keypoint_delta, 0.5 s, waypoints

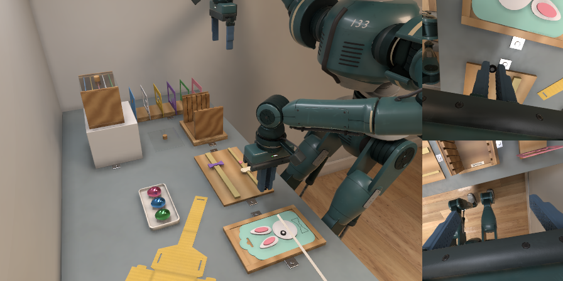R 34 271 1053, 0 100 0, -36 0 93, 110. L 132 517 607, -1 100 -1, -93 -1 -37, 12. Base. Camera 575, -1 53 85, 100 1 0

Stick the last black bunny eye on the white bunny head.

R500500500 L520513405504501501496501497
